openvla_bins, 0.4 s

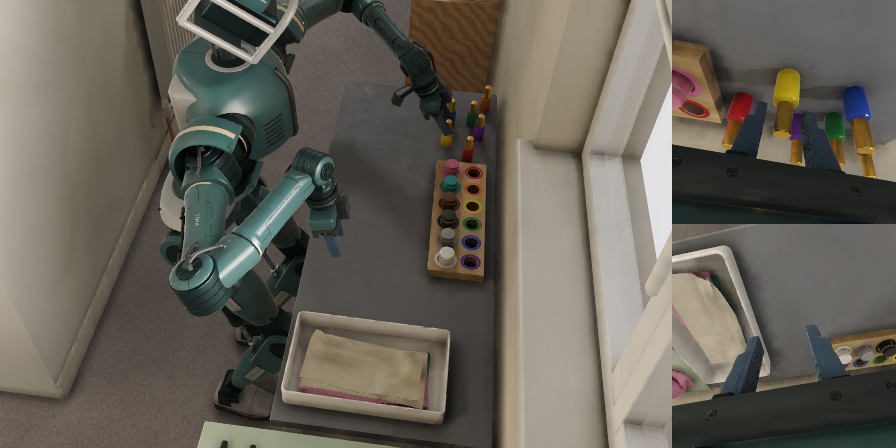R 0 34 1574, 21 67 72, 10 -74 66, 46. L 288 -256 2018, 46 65 61, 18 -74 65, 36. Base. Camera 1399, 0 -67 -75

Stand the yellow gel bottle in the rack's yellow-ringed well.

128 128 128 128 128 128 107 128 129 128 128 128 128 0 128 128 128
